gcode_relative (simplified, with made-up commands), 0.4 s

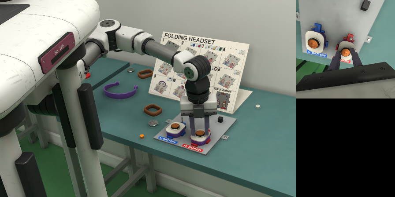R 448 -378 780, 0 0 -100, 19 -98 0, 32. Base. Camera -642 -601 1546, 82 29 -49, 27 -96 -10

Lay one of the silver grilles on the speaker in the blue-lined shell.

G91 G1 X26.2 Y36.4 Z25.9 A0.0 B0.0 C0.0 S46.8
